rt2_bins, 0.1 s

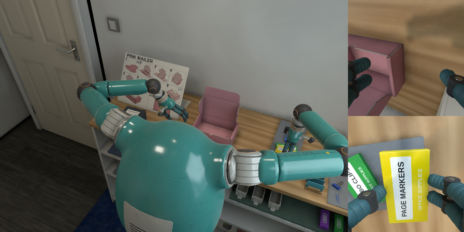R 437 -375 908, -1 0 -100, -99 14 1, 49, tips 0 -32 145, 12 34 147, -12 34 146. L 392 173 948, 24 -41 -88, 7 91 -41, 85, tips 0 51 146, 12 -51 146, -12 -51 147. Base. Camera -584 -287 1890, 68 33 -65, 43 -90 -1

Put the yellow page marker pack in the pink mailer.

0 127 132 130 126 128 117 186 128 128 128 128 128 128 128 128 128 128 128 128 128 128 128 82 128 128 128 128 128 128 128 128 128 128 128 128
